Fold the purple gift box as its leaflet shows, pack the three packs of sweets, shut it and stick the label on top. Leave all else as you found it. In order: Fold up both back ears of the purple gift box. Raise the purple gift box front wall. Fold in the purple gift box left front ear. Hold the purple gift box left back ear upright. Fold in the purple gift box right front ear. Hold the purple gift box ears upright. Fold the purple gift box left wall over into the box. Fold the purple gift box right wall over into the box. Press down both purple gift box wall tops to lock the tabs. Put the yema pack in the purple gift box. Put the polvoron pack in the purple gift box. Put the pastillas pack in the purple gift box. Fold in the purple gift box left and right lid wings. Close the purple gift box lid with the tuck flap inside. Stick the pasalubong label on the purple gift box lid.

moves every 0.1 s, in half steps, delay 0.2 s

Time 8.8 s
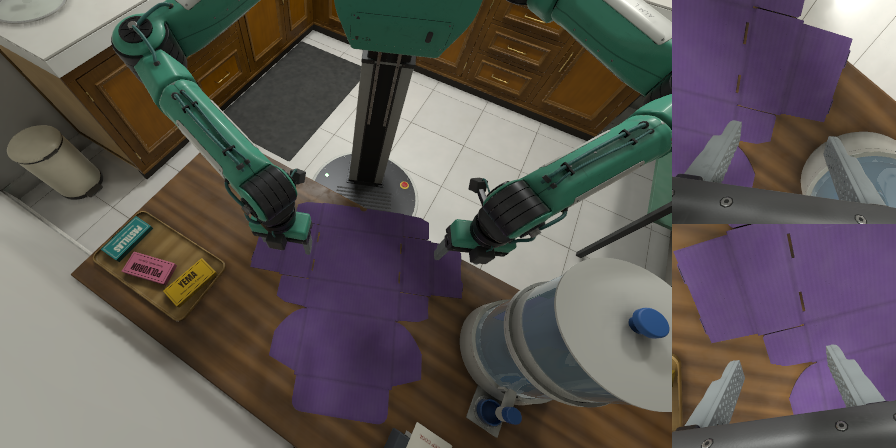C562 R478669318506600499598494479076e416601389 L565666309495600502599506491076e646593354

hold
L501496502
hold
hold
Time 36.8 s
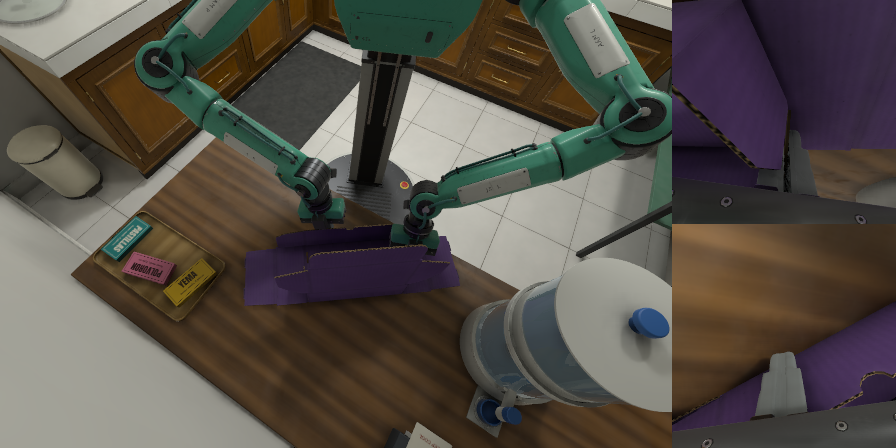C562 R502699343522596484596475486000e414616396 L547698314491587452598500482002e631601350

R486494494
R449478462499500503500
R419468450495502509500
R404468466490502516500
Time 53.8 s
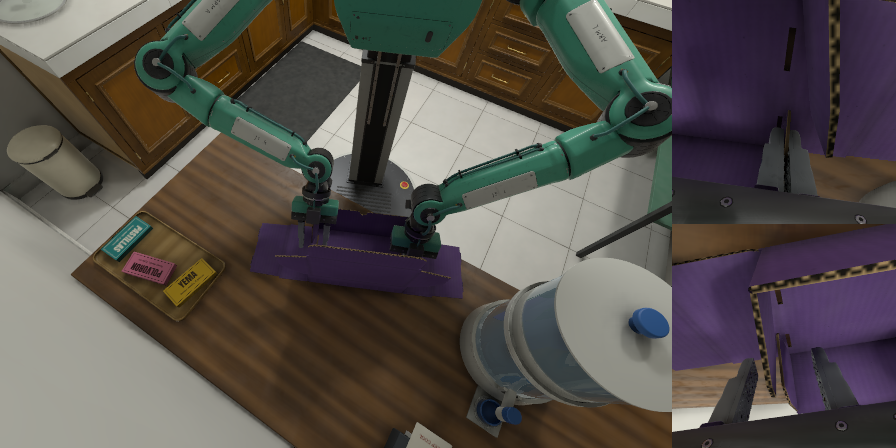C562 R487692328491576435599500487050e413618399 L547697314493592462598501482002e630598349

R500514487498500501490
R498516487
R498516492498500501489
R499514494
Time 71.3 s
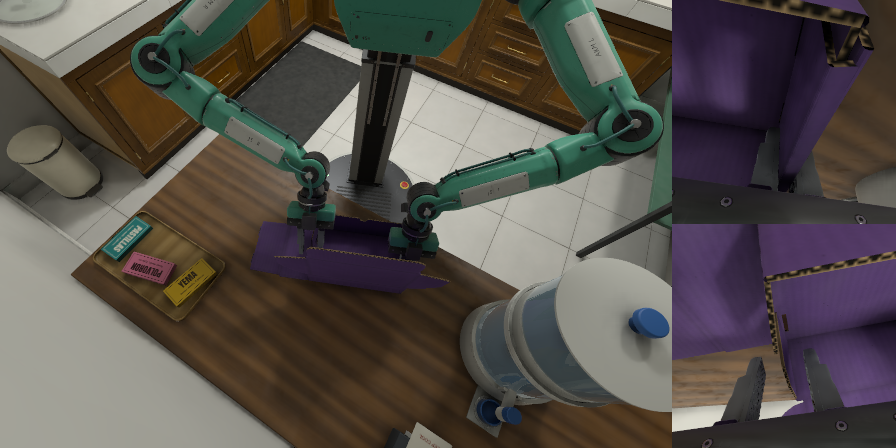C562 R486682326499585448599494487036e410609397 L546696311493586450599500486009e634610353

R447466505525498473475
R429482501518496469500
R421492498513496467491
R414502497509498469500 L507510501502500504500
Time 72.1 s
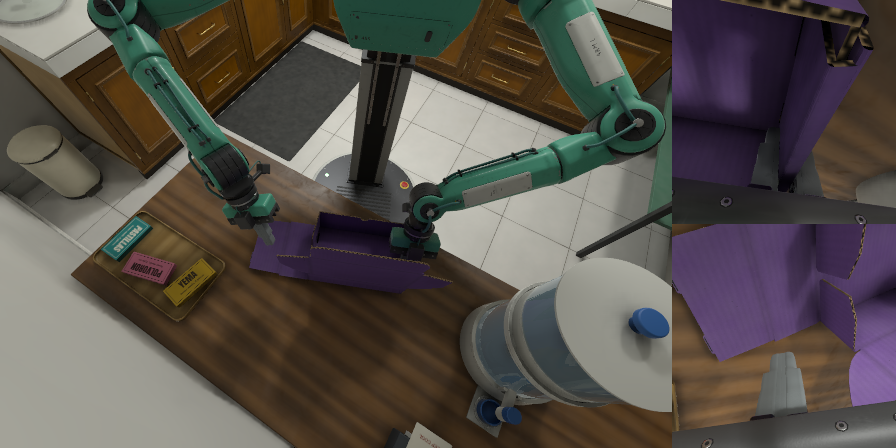C562 R458679326534588467591460487000e392600418 L546696311489586451599504486009e636611354

R415540503500498482500 L507510501503500507500
R443554501499500485500 L507510501503500505500
R474564497498500487500 L505510502503500505500
R504562494498500492500
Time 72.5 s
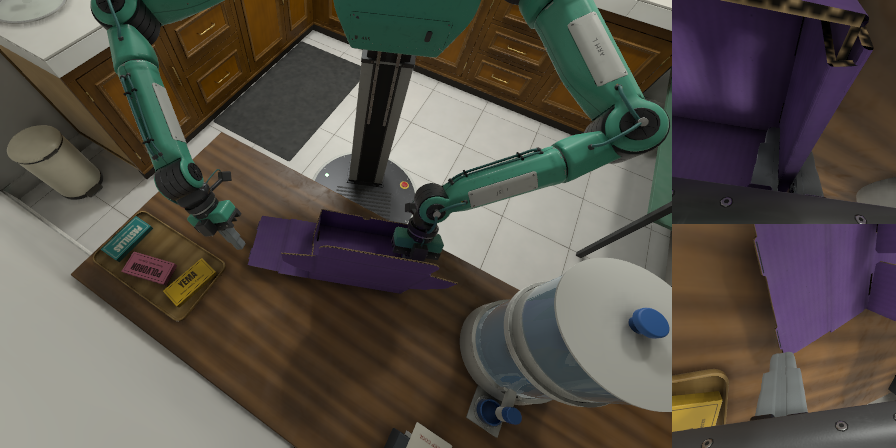C562 R441688327546583467585448488000e390605426 L547696310485586451599509486009e639611355

R526546494499500494500
R544526494
R548500495
R539464494496502502500
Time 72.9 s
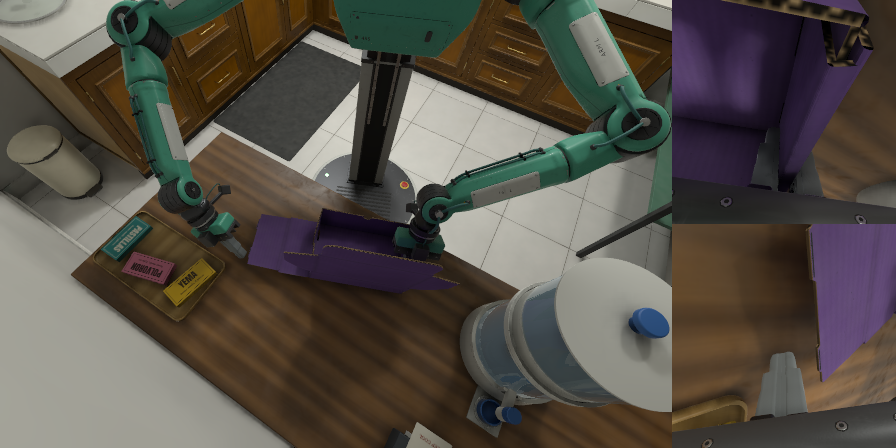C562 R444699326550580467582444488000e393612423 L547696310484586451598511486009e640611356

R525440497495502503500e490466498
R525434497492504506500 L503510501502500499500
R531436496490506511500 L503510501501500497500
R540440496487508515500 L503510501500500496500
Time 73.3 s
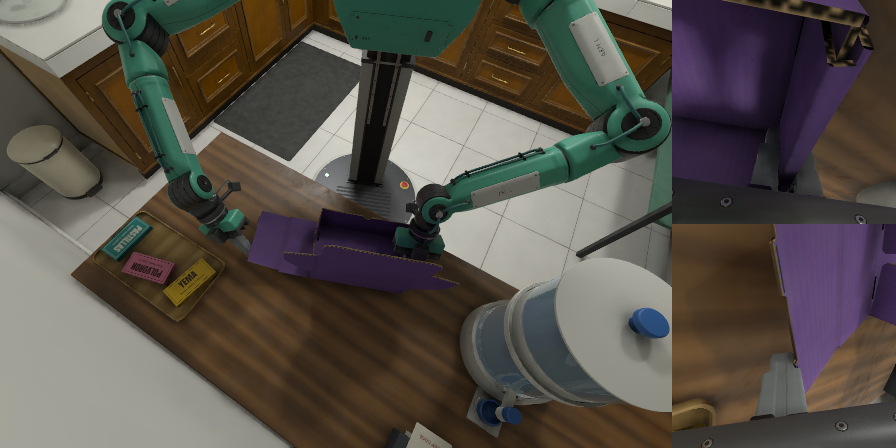C562 R450689325547580463583445488000e392606423 L547696310484586451598510486009e639611356

R545446496487508519500 L503510501501500493500
R552452497488508526500 L503510501501498493500
R556458496490506529510 L503510501501498493500
R555466494494504529509 L503510501499498494500e480496492
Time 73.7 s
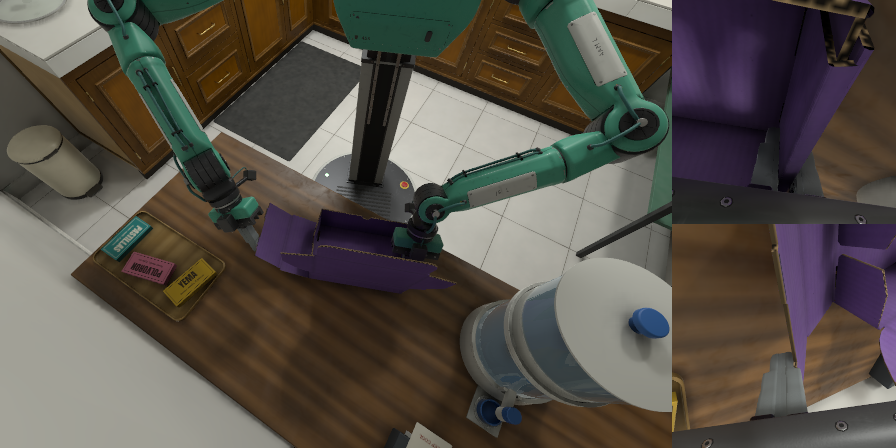C562 R458678324533582453589457487000e391600421 L547696310488586451599506485009e637611355

R550474494499502529533 L503510501499500494500e481500493
R546480494501500530500 L503510501499500494500e485504496
R542482495503500530540 L503510501500500496500e488504497
R540484496504500527529
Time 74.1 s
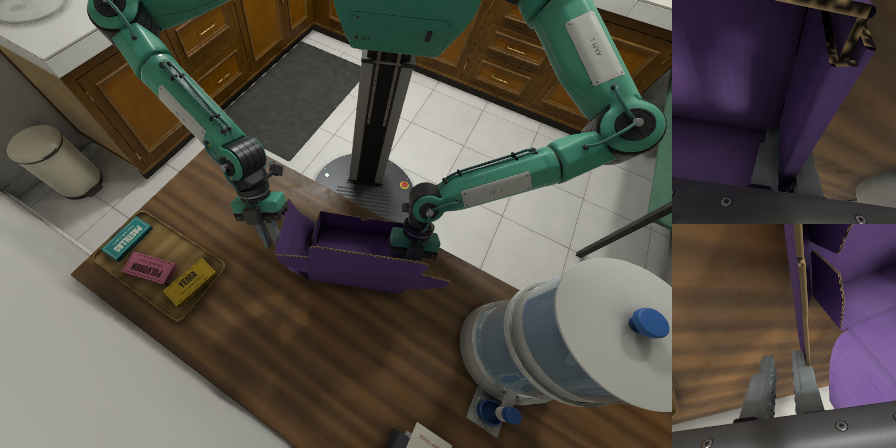C562 R467673322514586451596476486036e396599411 L546696311492586450599501485009e634610353

R540490496501500526535
R538498495500500527500e542496444
R532502498497500521500e541500451
R519502498497500512500e523500474
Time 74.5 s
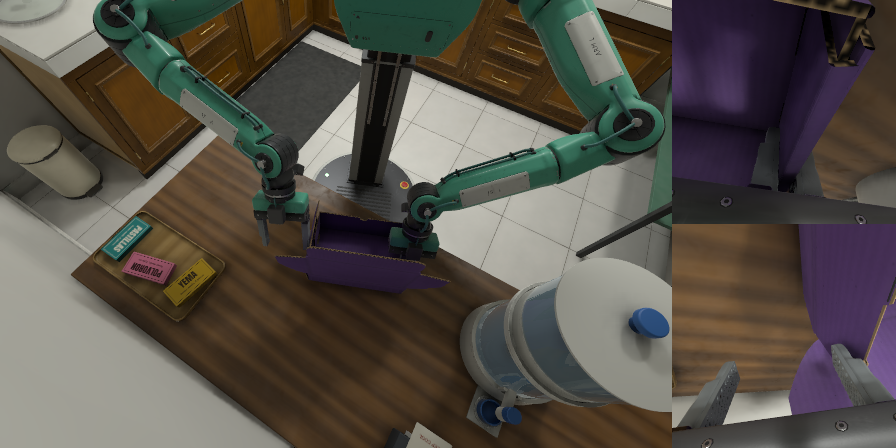C562 R475671321498587452599495486090e404598400 L546696311493586450599500485009e634610353

hold
hold
hold
R524512500500500500511
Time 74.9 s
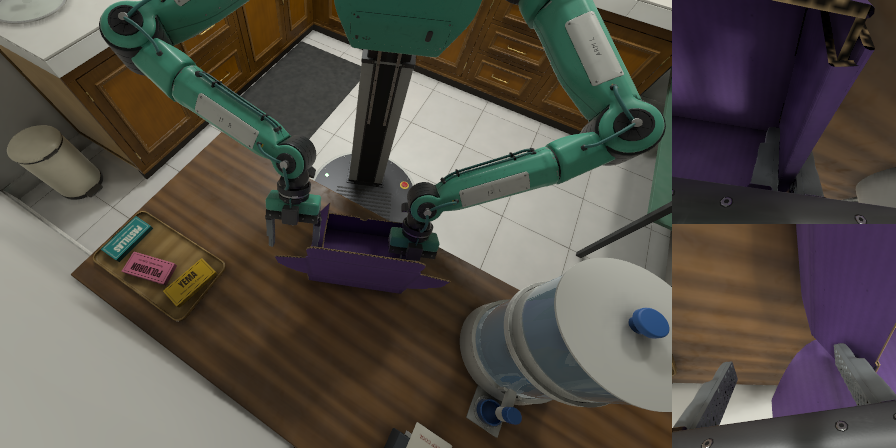C562 R477671321493586450599500486090e407598397 L546696311492586450599500485009e634610353

R547524497501500502509
R556538496
R549544496500500500489
R539554499e535532476
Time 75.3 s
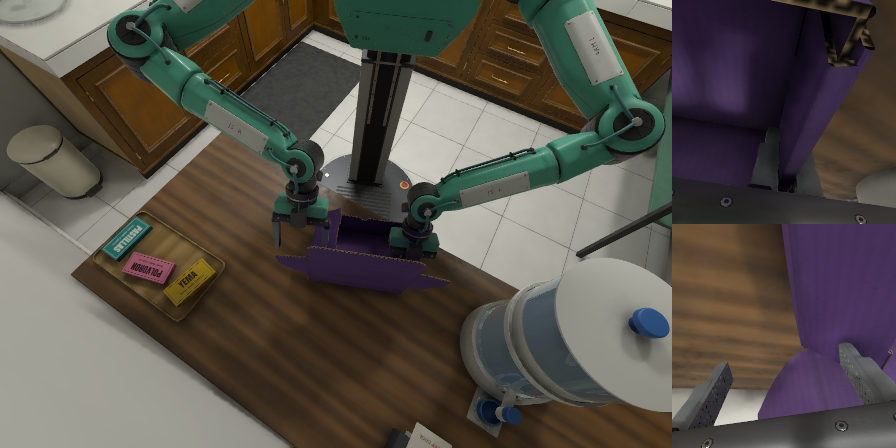C562 R484675320492586450599501486098e412601393 L546696311492586450599500485009e634610353

R529558500500498500480e531528481
R521558499
R512556501502500499481
R504550503502500499500
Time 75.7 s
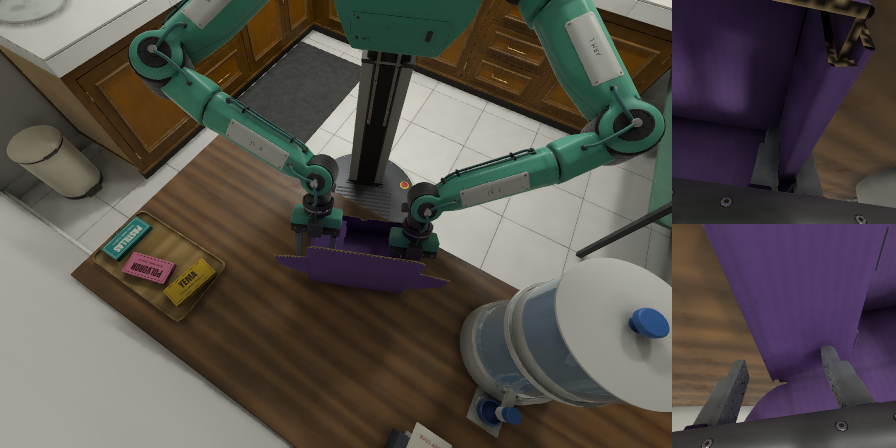C562 R490686319493586450599500486066e418607389 L546696311492586450599500485009e634610353

R495542504500500500480
R487530504
R486526507502498499490
R484520503503498501472
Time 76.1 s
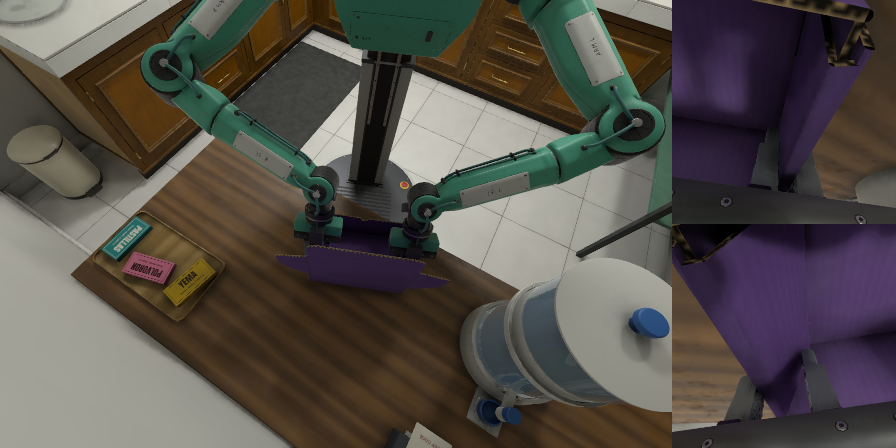C562 R489694320493586450599500485029e419612390 L546696311493586450599500485009e634610353

R487512504
hold
R488512503
R490512503502500504500
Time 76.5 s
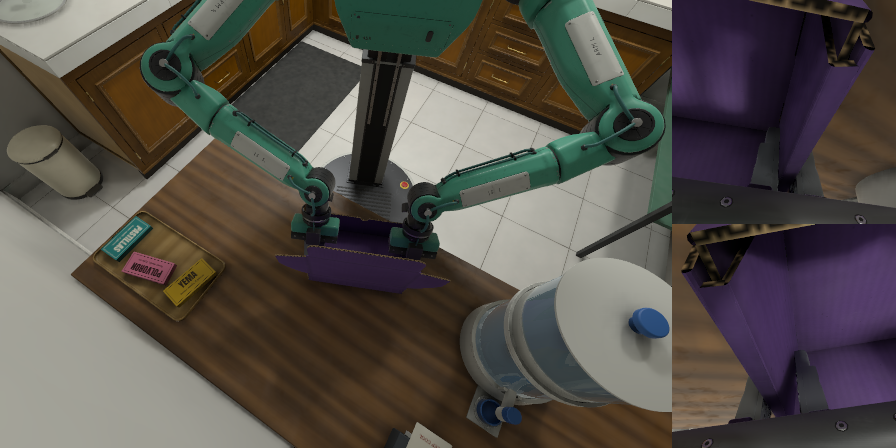C562 R488695320494586450599499486020e418613391 L546696311492586450599500485009e634610353

hold
R490512503
hold
hold
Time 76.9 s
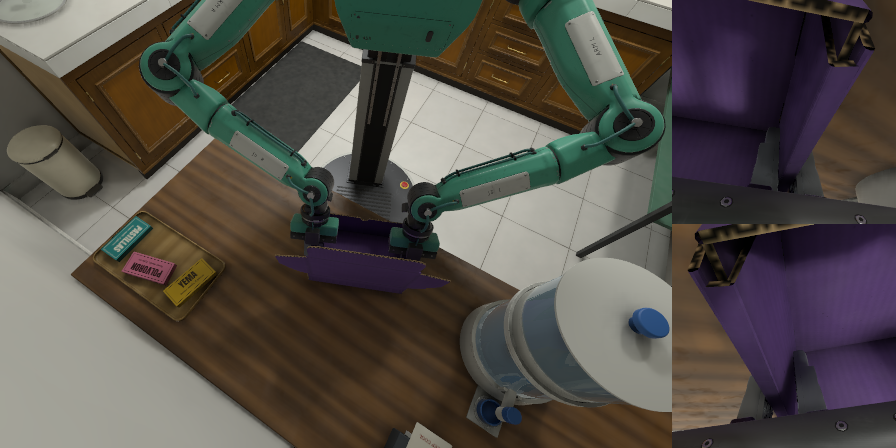C562 R488695320495586450599498486018e417613392 L546696311492586450599500485009e634610353

hold
L504510500501498497500
R490512503502500508500 L504510500500500496500
R488512503503502510500 L504510500499500494500
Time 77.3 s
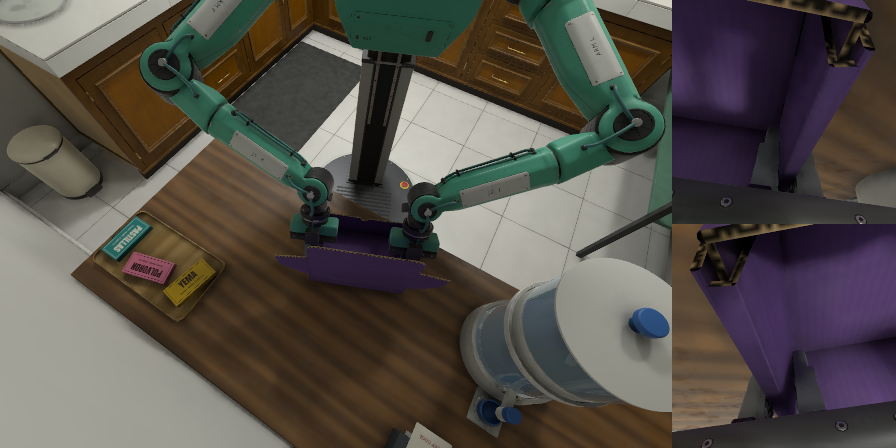C562 R488695320495586450599498486017e417613392 L546696311493586450599500485009e634610353

R488512503503502510500 L504510500499500494500
R490512503503500510500e512496488 L507510501499500494500
R495512503502498508500 L507512501500500491500
R495512503503500507500 L507512501499500489500
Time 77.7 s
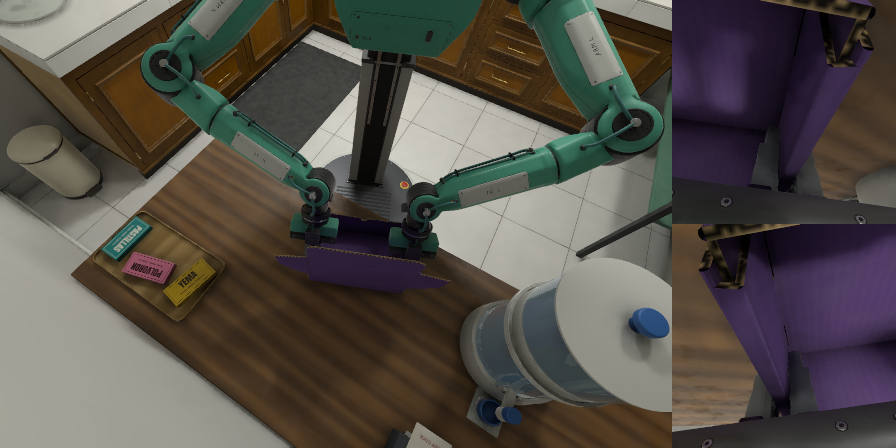C562 R487695320491586450599502485009e418612390 L546696311494586450599498485009e633610353

R495512503504500509500 L507512501499500489500
hold
hold
R495512503503502507500
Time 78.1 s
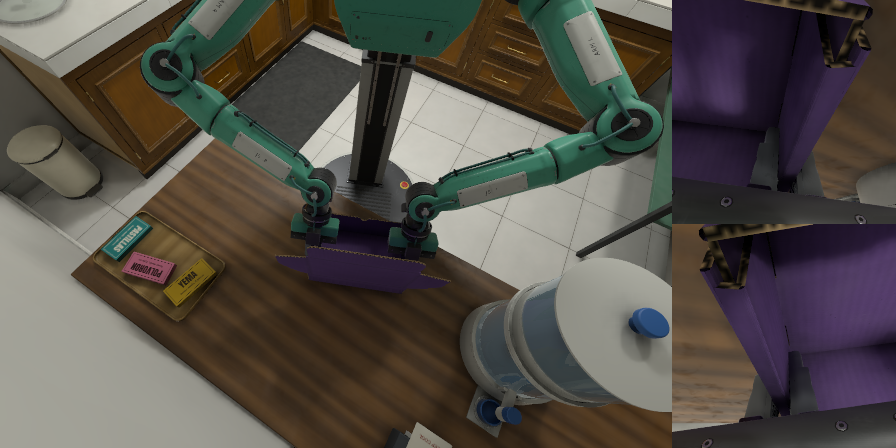C562 R487695320489586450599504486010e419612390 L546696311495586450599496484010e633610353

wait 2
R495512503503502510505 L507512501499498489505
R495514503 L507514501498498487500
R495514503503500510505 L507516501500498487500
R495518503503500510500 L507518501500498487500
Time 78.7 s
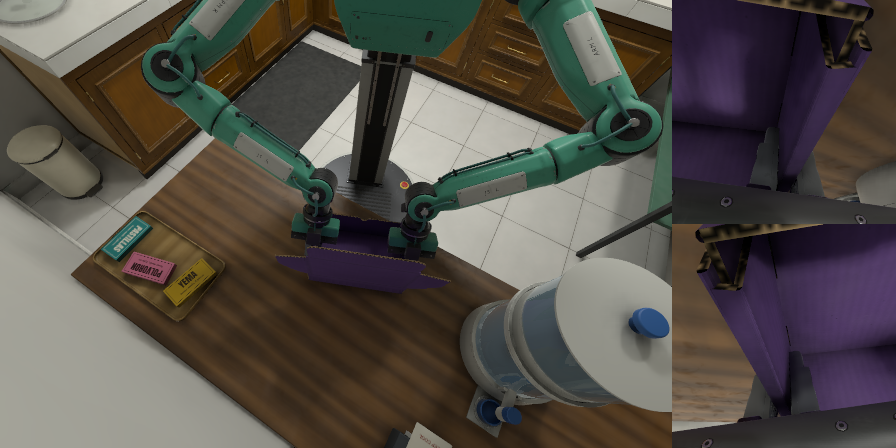C562 R487696320487586451599506485011e420612389 L547696311496586449599495484010e632610352

R496522502503500510505 L507524501498498487505
R496530502 L505532502
R496534502503502505505 L504538500500498491505
R496534502503502505500 L504538500
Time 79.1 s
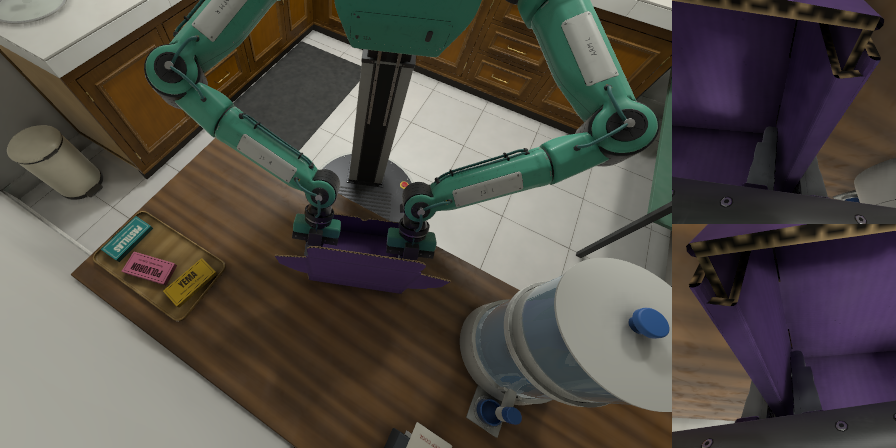C562 R486697320485586451599509486014e421613388 L547697311499586448598492484014e630610352

R496528502503500505505 L504528500499500494505
hold
L504526498
R496524500500500504513 L504524498497498495513
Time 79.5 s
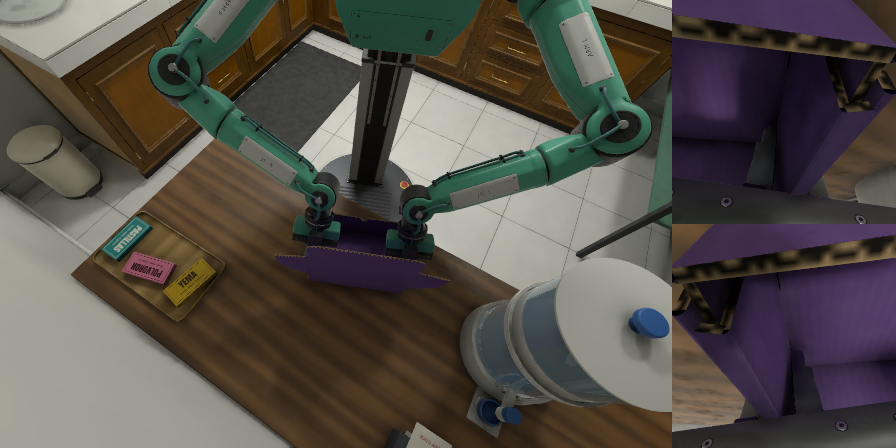C562 R486699320485586452599509486014e422614388 L547699311500587450598491484014e629611352

hold
R497516499 L503518496
R499498498 L500500496
R501482497e500490496 L500484496e498488496
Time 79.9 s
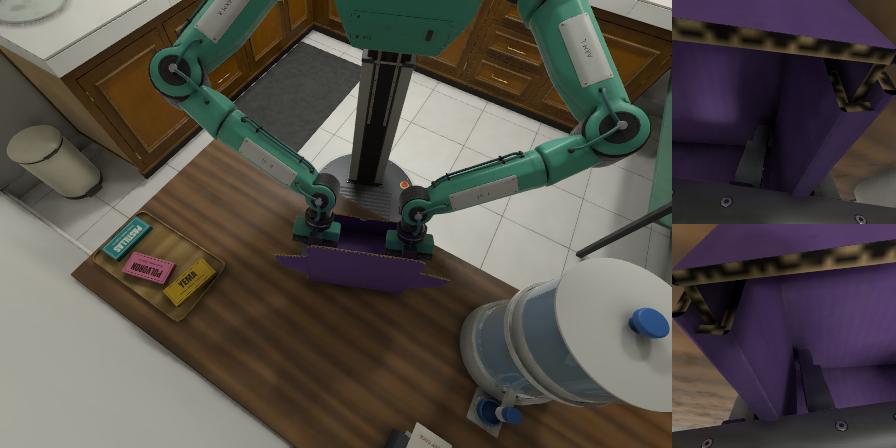C562 R486700321484587454598510486027e422614388 L547700311501587452598490484027e629611352

R501480497 L500480496
L500486500
R500492504
hold
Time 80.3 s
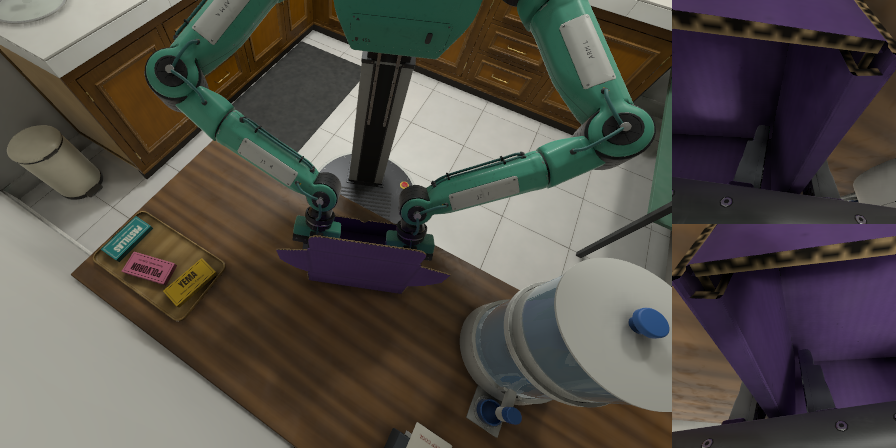C562 R486697320483586453598511486027e421612388 L547697310502586450598489485027e629609351

hold
hold
hold
R501502502 L503500501
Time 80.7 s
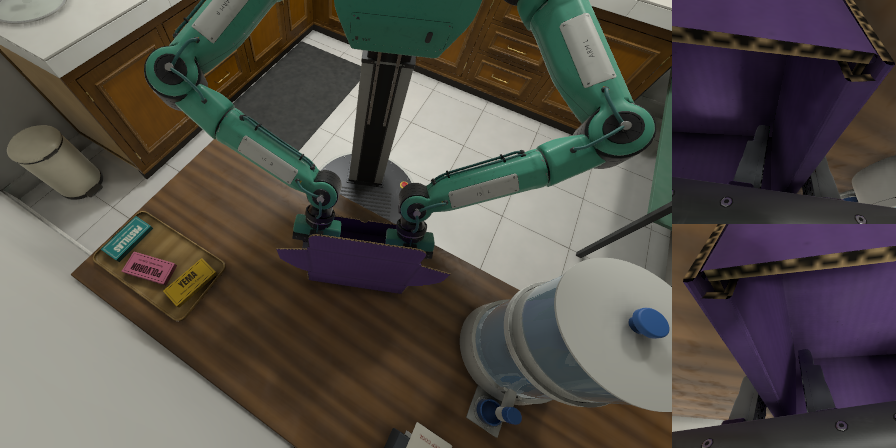C562 R486697320483586452598511486027e421612388 L547697310502586449598488485027e629609351

hold
R501500502
hold
hold
R502508504500500500503 L501510502500500500503
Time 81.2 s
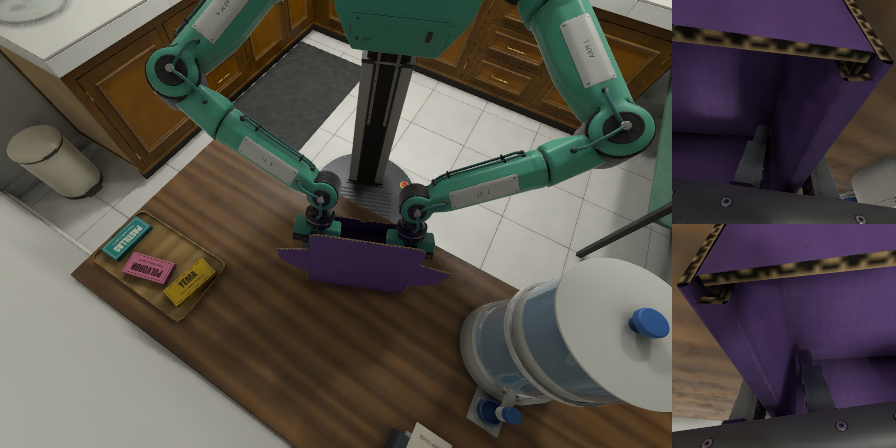C562 R486697320483586452598511486027e421612388 L547697310502586449598488485027e629609352

R501518506500500500505 L502520504500500500505
R501526506 L500526504
R501526506 L500526504
R499526507 L502526504
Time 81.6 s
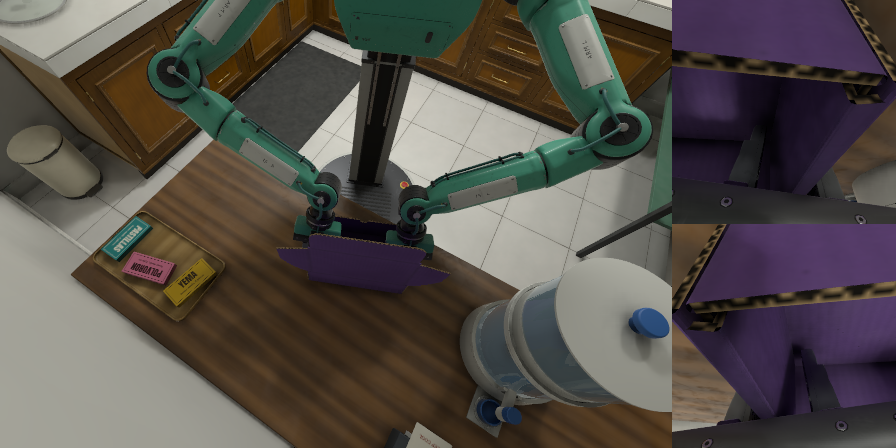C562 R486699320483586452598511486032e422613388 L547699310502586450598488485032e628611352

hold
hold
R498520505495500503500
hold
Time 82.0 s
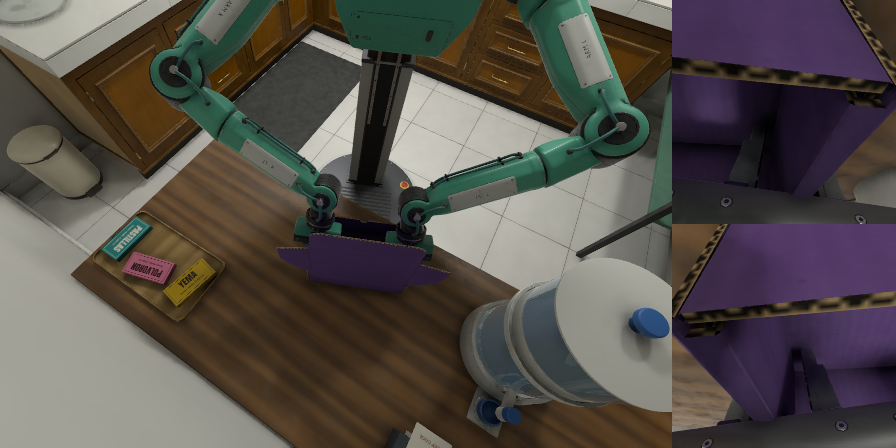C562 R487700321484587454598511486032e422614388 L547700311502587452598489485032e628611352

hold
R500506504493500495513 L503508501495500507512
R501490506491502486526 L501494502494500514524
R502470513490502485500e470488521 L502476508494500516500e532492507
R503448521490500489516 L503458516495500513512e534480506
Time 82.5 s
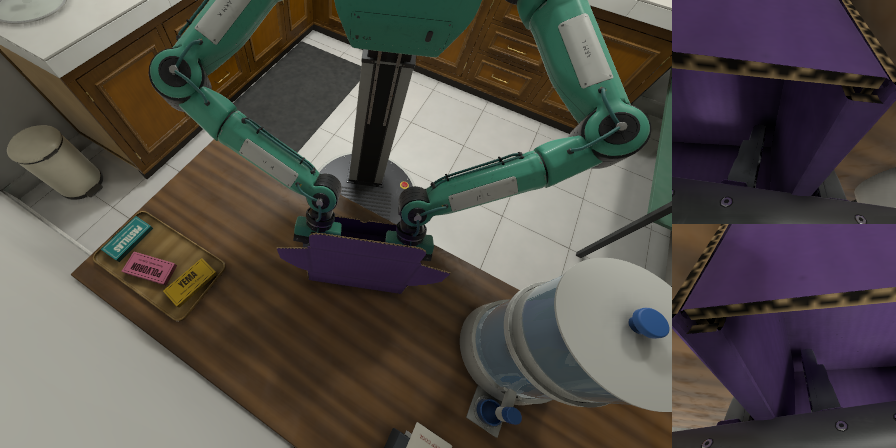C562 R487700321487588454599507486044e420614389 L547700311499588453598492484053e631611353

R507426532 L505436529495500509500e533472504
R505420542496502497507 L507426539498500505510e529464501
R491426542502508499500 L512424543503500501500
R474438539504514498500 L519424544506500499500
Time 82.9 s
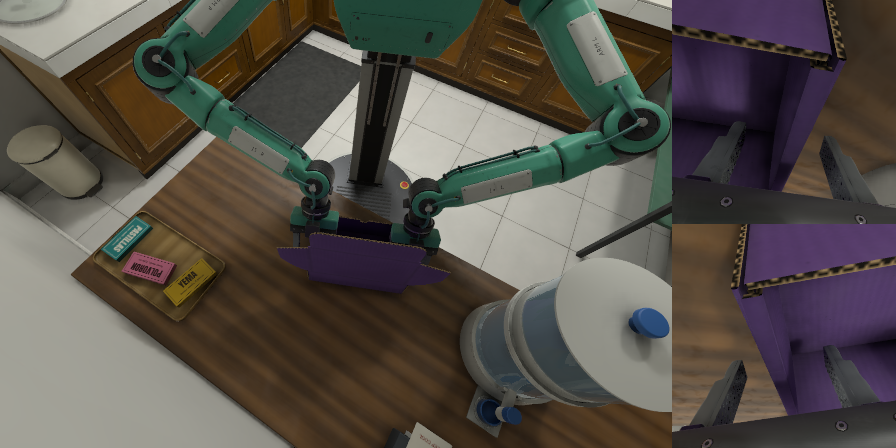C562 R488688326492587451599500485078e413608393 L548690315493587451599500485077e638606353

R450450535507524497500 L534424544514500498500
R434462534510532497500 L547426546521500497500
R426466531512536497500e465474533 L556426547524500495500e553444519
R424468532512538497500e465474534 L561426548527500496500e553442523
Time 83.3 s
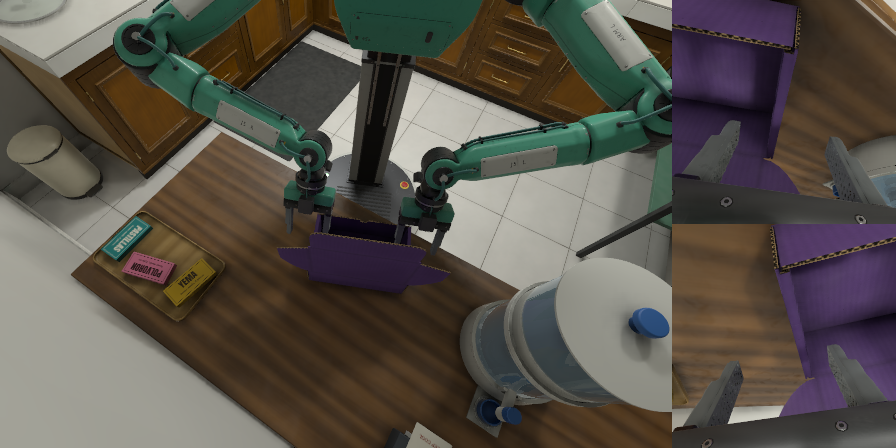C562 R481676334488588455596499473078e406603399 L553675324493590457599500485078e647597355

R423468533512540497500e464478540 L563426548529500495500
R428470530510536497500e469482537 L559432545527500496500
R454480520505522497500 L536456529519500498500
R484492508502508499500 L514482511
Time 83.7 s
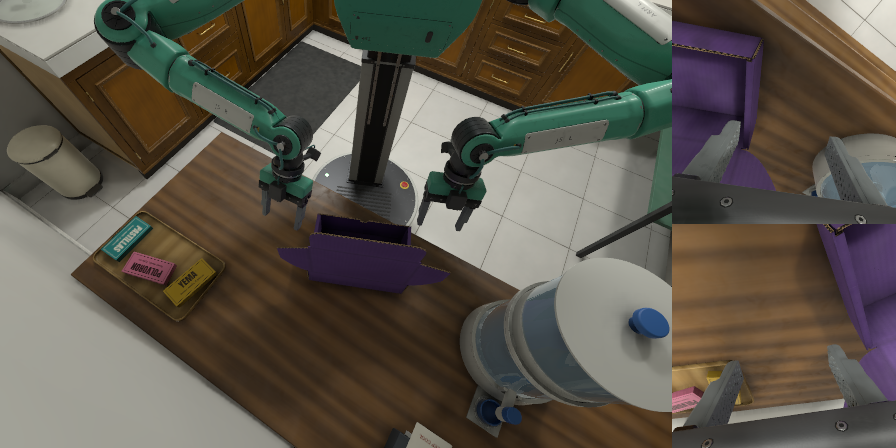C562 R463669341479592468584500445078e398597407 L567658334496597476599500484078e659586361

hold
hold
R462506481502504499500
R423510459504508498500
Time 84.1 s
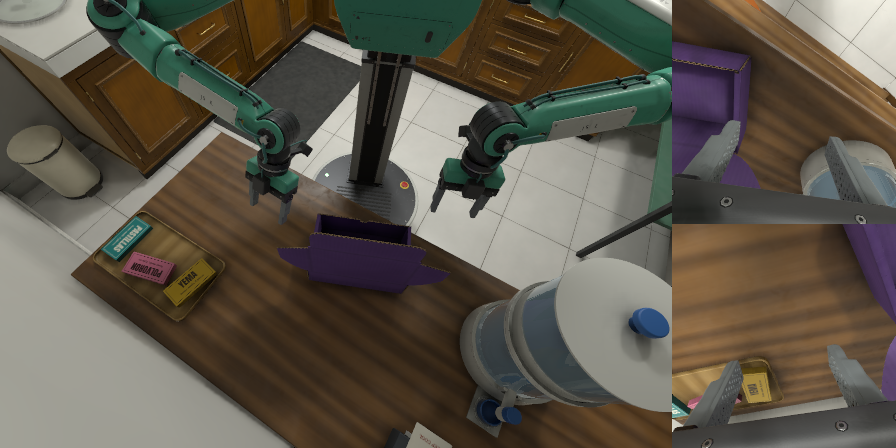C562 R461668342478593469582500442078e397597409 L568656336496598480599500484078e661584362

R401512450503512496500
R402514449503510496500e493496512
R402514449504510498500e495492507
R404512448504510498500
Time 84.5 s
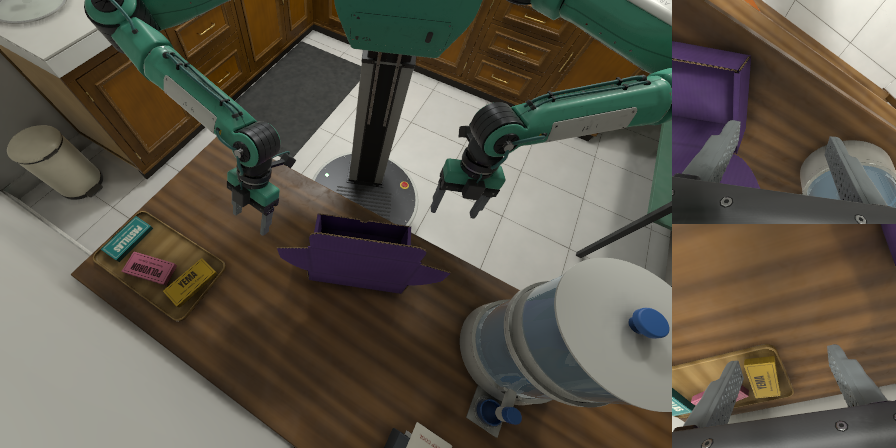C562 R446670333478594473578500437078e395596413 L568656336497598480599500484078e661584362

R402512449501510497500
R410510452501510497500
R442506472
hold
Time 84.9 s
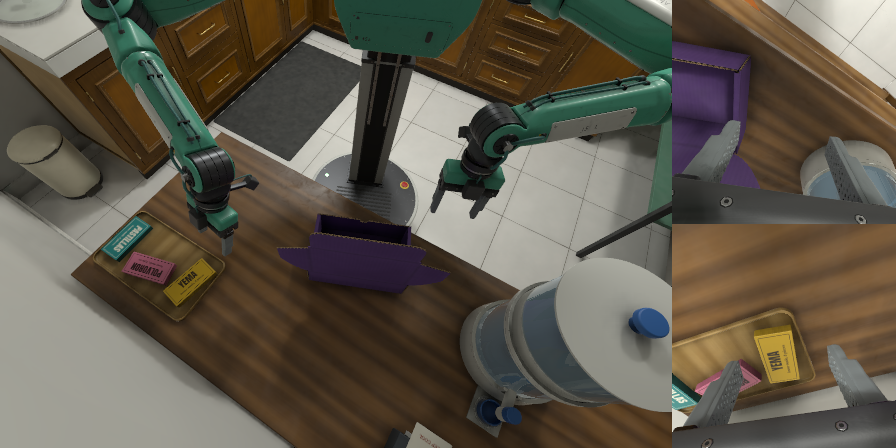C562 R425674322479595477573500432078e394596414 L568656335497598480599500484078e661584362

R501498502
hold
R499502498
R484528485500498500500
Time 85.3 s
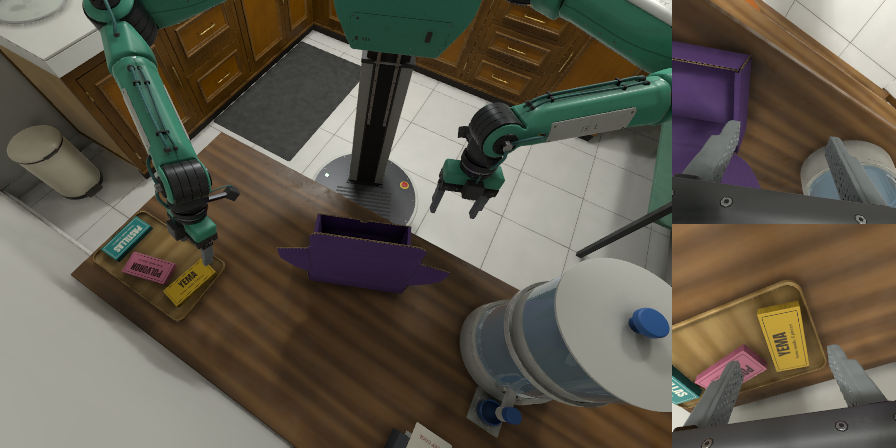C562 R421674320479595478572500431078e395597413 L568656336497598480599500484078e661584362

R468556471500496500500e520520473
R464570466
R467568469500496500500
R477562480
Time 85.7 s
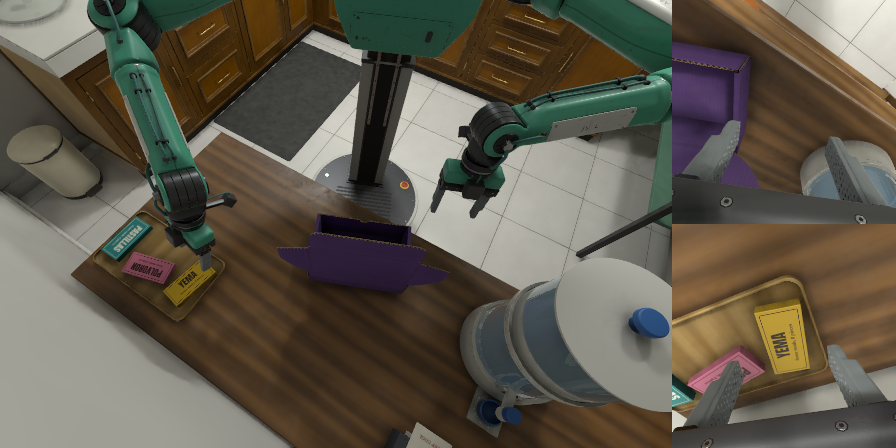C562 R415684314479595477573500432078e397600410 L568656336497598480599500484078e661584362

R484554485
R491546491
R494536492
R497520495
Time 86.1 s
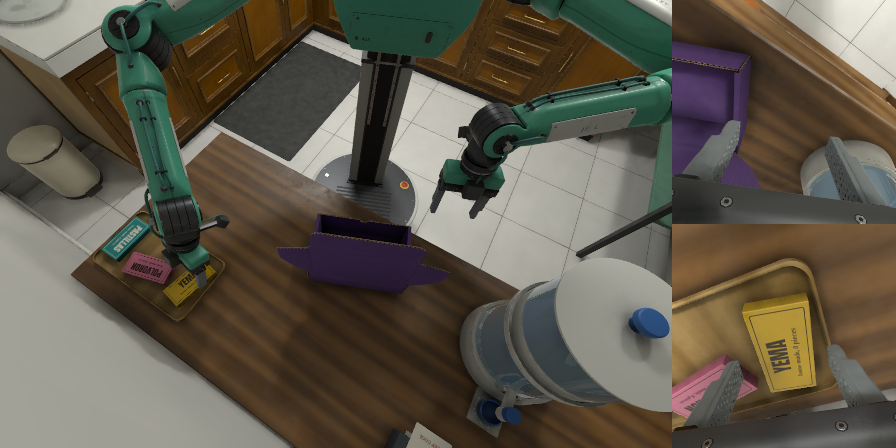C562 R411696310480595478574500433078e402607406 L568656336497598480599500484078e661584362

hold
hold
R502496504498500501468
hold
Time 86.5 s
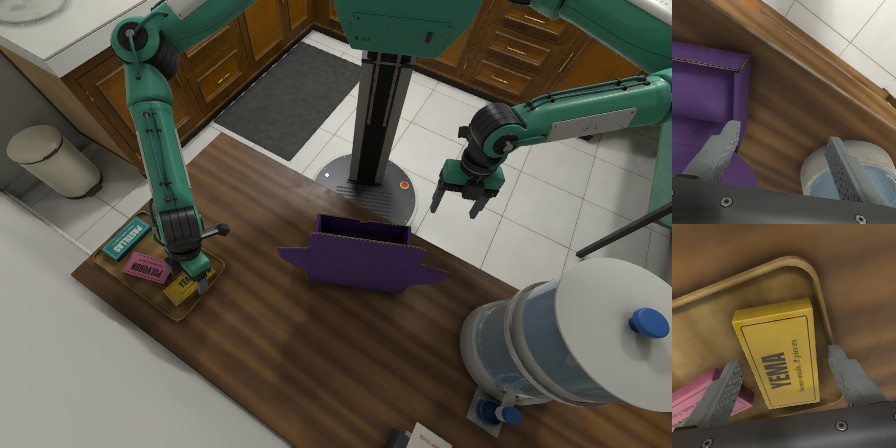C562 R411699309480595477574500433078e403608405 L568656335497598480599500484078e661584362

hold
hold
hold
hold
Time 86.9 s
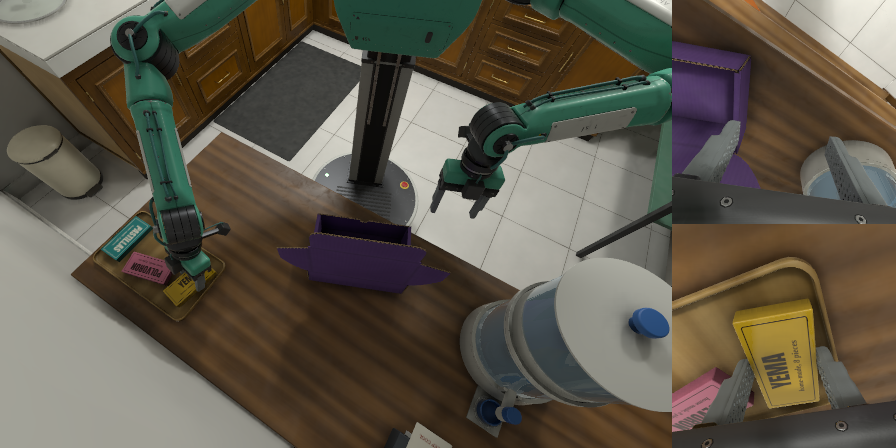C562 R411699310480595477574500433058e403608405 L568656336497598480599500484078e661584362

hold
hold
R501496502
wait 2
R502462504
R504426503e487464504
R509400505e483454506 L502498504
R518398509500502500500e485454505
R533408518500506500500
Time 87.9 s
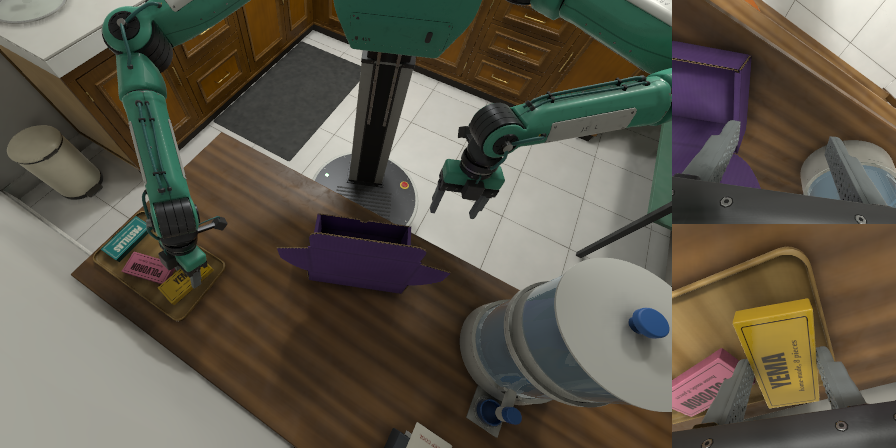C562 R411687310479595477574500433058e400602407 L568656336497598480599500484078e661584362

R551426527502514499500
R573454541502524499500
R590478550502532499500
R600494556500536500500
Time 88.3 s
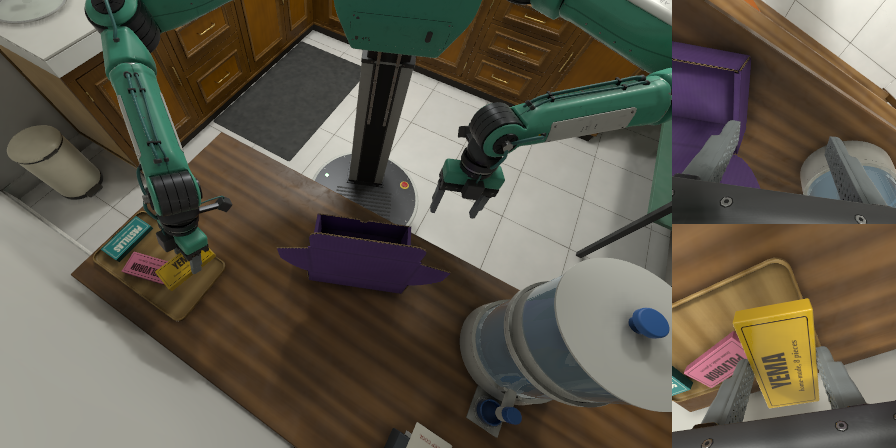C562 R421672315477595479567500426058e397596409 L568656336497598480599500484078e661584362

R604496559500538500500e520508473
R604496559502538499500e526506466
R604496559502538499500
R605498556502536499500
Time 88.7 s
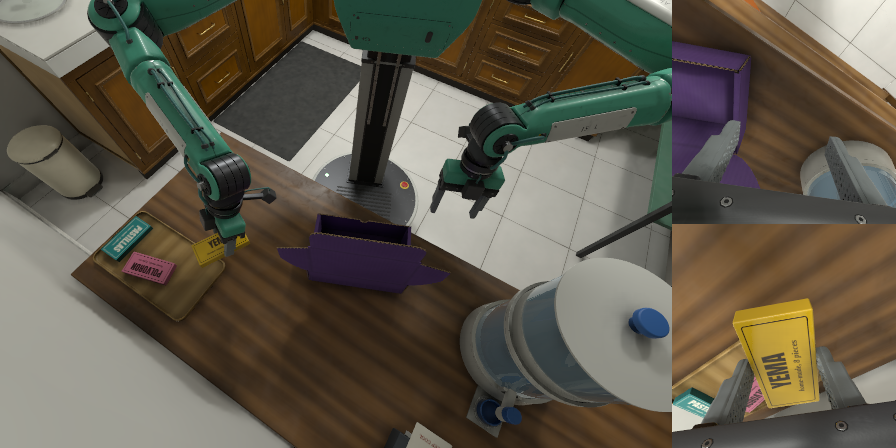C562 R441671327472595486545500411058e400597405 L568656336497598480599500484078e661584362

R605498552500536500500
R608500535500534500500e552520446
R610500516502530499500e565522438
R612502497502524499500e580522431
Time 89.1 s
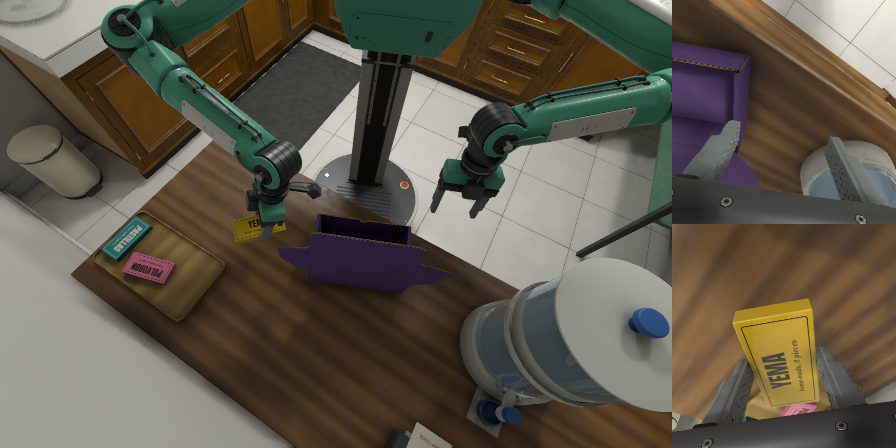C562 R463671336470595493521499402058e408601396 L568656336497598480599500484078e661584362

R614502488500522500500e589522431
R614502483500522500500e593520435
R613502481499522498500
R613502481499520498500
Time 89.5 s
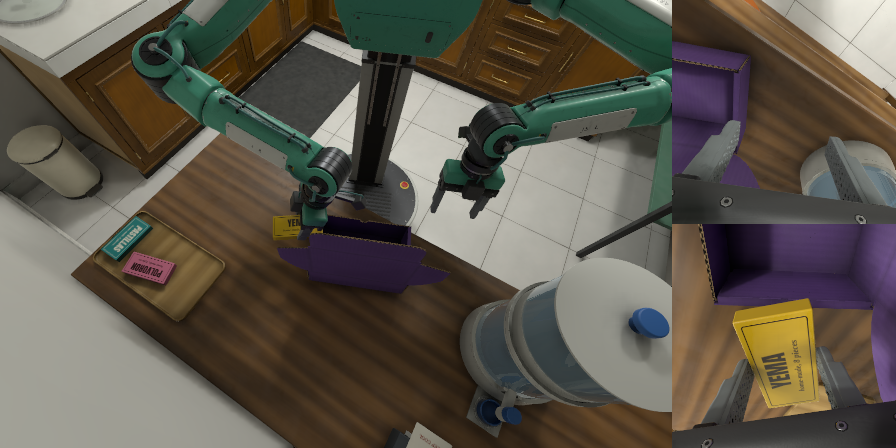C562 R486672334469595499504500400058e425605383 L569656335497598480599500484078e661584362

R610506480500520500500
R598520482500518500500e598520464
R583540487498514501500
R556566491497508499500
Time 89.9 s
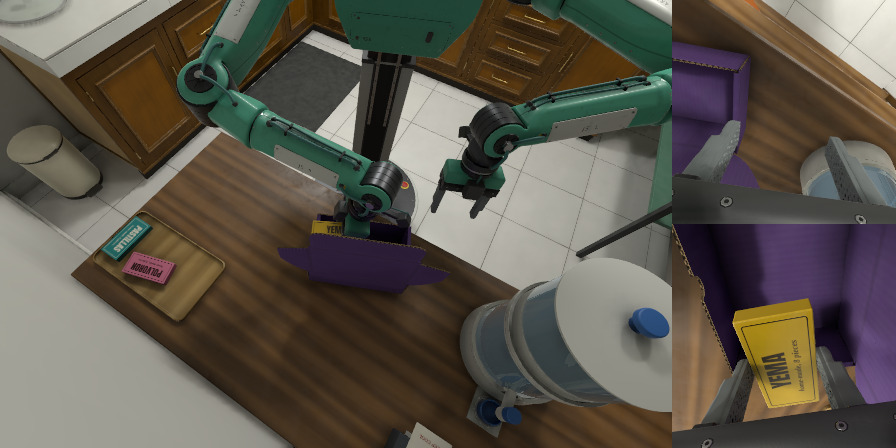C562 R511675329469595505488501401058e446610373 L569656335496598480599500484078e661584362

R532590493
R513590496e538542504
R506578499
R503558501
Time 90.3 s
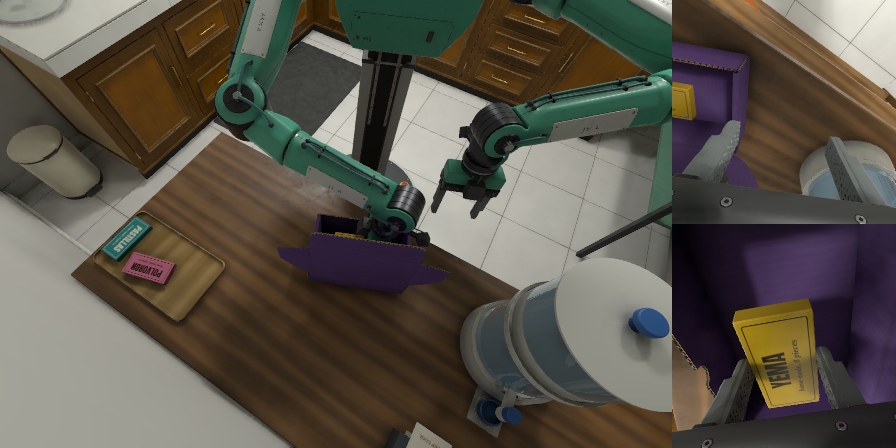C562 R518690328469595505485501401058e457619373 L569656336496598480599500484078e661584362

R499542503
R496520502
hold
hold
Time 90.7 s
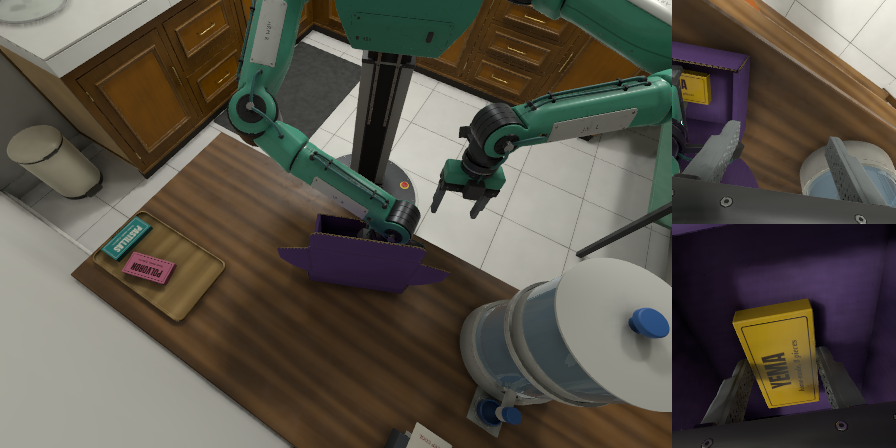C562 R518699327469595504486500401058e460623374 L569656336496598480599500484078e661584362

R497504504500500500500
R497504504500500500517
hold
hold
hold
